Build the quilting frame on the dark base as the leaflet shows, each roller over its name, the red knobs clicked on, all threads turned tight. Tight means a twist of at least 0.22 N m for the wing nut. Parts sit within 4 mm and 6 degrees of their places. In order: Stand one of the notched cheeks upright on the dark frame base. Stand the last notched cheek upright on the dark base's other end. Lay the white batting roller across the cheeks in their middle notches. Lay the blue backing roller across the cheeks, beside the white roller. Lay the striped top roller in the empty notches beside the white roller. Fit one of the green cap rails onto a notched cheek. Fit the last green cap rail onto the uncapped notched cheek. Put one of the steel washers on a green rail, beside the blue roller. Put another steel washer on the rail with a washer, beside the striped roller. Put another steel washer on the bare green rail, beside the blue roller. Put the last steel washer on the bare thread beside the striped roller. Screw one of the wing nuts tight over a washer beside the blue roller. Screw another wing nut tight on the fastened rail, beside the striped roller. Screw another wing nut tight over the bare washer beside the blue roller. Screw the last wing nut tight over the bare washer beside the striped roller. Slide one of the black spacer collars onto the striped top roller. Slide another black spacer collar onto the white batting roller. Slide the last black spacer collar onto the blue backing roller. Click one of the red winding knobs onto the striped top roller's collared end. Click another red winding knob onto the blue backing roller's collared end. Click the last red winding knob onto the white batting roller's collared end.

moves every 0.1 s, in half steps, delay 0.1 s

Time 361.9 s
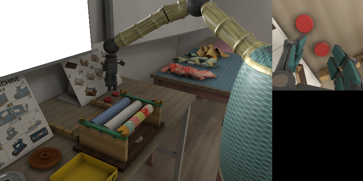C524 R473643578500600500526500403058e577526564

hold
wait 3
R502500501
hold
hold
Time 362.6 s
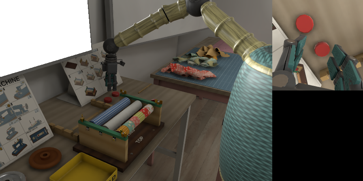C524 R473643578500600500526500403058e577526564

hold
R496506491
R491516483500500500506
R488524477
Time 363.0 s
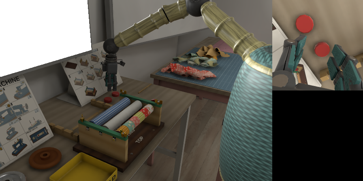C524 R472644577500600500526500403058e575526564

R485528475
R485524478e471504478
R489518482e475498476
R494508490498500499500e486498487
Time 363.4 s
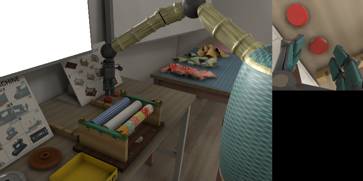C524 R469650572500600500526500403064e570527559

hold
R502500501500500500500
R501500498
hold
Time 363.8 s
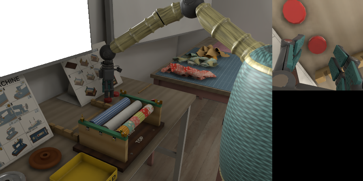C524 R469651571501600500526499403064e569527559

hold
R500510500
R500522500
R500528500500498500500
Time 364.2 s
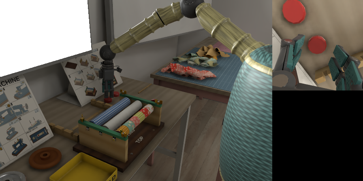C524 R469652571500600500526500403064e568528559

R502528501
R502526501
R500522500e497516505
R498512499
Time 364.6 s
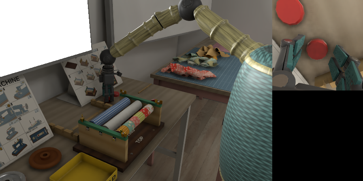C524 R469658572501600500527499404064e567532560

R500504500
hold
R501498498500500500472
hold
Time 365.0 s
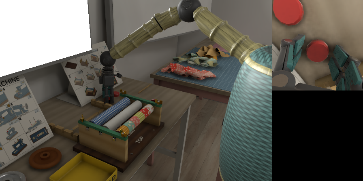C524 R469659572500600500527500404064e567532560

R500500500
hold
hold
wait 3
R500484500
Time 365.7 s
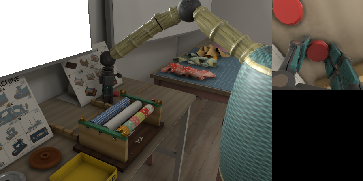C524 R469659572501600500527499404045e567532560

R501468498502498504500
R507466492505488515500e523450488
R515474490508476526500e537438489
R518482489510470534500e549440499
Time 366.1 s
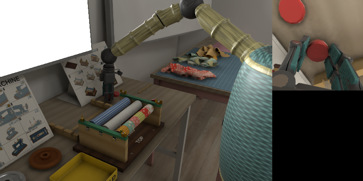C524 R470654571493600502533504406045e572523558

R519488488513468538500e553448505
R519488483513466538500e543448493
R521488484513464538500e534450485
R521488484512466539500e530458485
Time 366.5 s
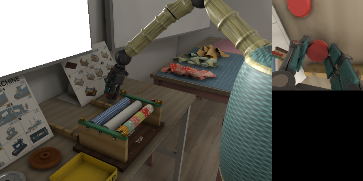C524 R474651568464593506551525418045e581511556

R521488484512466539500
R518488485513464538500
R519488483513464538500e503480483
R520488482510466538500e505494499
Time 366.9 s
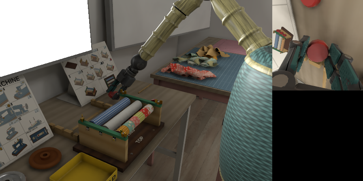C524 R478648565438578501560549437045e584505552

R519488483507464539500e522510526
R521486484508462537500e539526555
R521488484507462536500e550538573
R521488484504460537500e551548576
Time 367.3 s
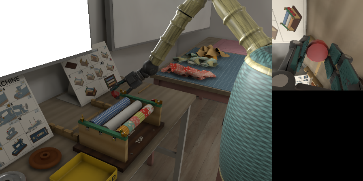C524 R483645561420558486558570458045e590508561

R519488483504458537500e542552566
R521488484503458534500e522544545
R521488484503458534500e511542537
R521488484503458534500
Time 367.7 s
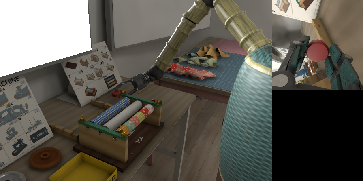C524 R488643557415537461547585477045e596518572

R522488485503458534500
R522488485503458534500
R521488484503458534500
R521490484503458534500
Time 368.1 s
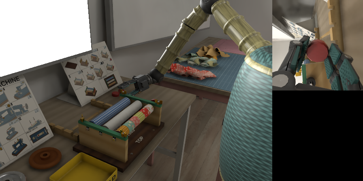C524 R493640553425517436528596492045e596527578

R522490485501460533500
R521490484502462532500e490544517
R517492482503466527500
R514496476502480517500
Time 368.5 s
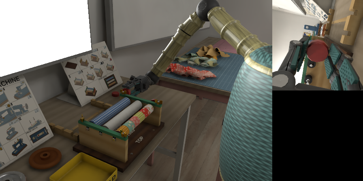C524 R499638550445502417505600499045e594536581

R510498471500492507500
R505498480
hold
hold
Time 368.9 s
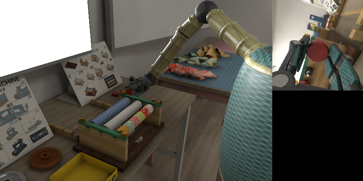C524 R501637545450500413500600500045e593536581

hold
R512498488
R523498476
R530500469e519488504
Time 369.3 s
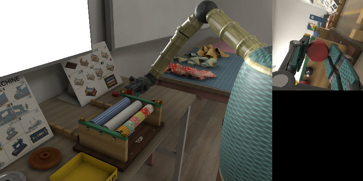C524 R502637544450500413500600500045e594535581

R529500466e518492506
R515500470
R498500476
R491500481
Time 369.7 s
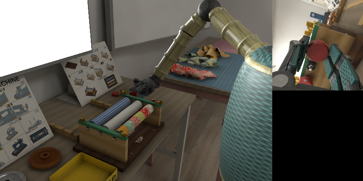C524 R507637538450500414500600500045e596533581

R491500483
hold
hold
hold
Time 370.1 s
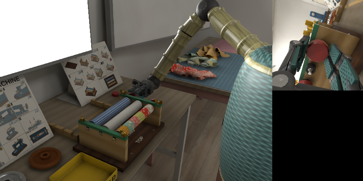C524 R505637535450500413500600500045e595533580

R499498497
R497498494
R495500493
R493500492
R494500490
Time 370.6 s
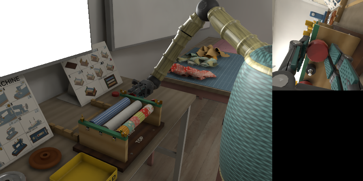C524 R505637534450500413500600500045e594533580

R494500490
R494500490
R494500487
R493500484
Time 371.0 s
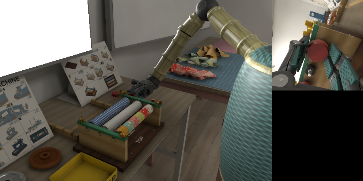C524 R504637533450500413500600500045e593533579

R500500500
R500500500
hold
hold
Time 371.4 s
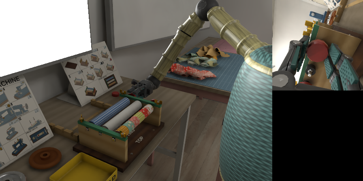C524 R504637533450500413500600500045e593533579

hold
hold
R499500497
R499500497500500500513
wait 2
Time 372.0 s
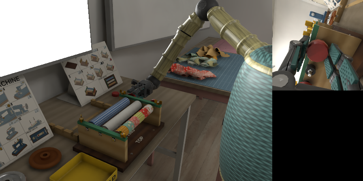C524 R504637533450500413500600500053e593533579

hold
R502500504
R509500517
R514500531502500501500
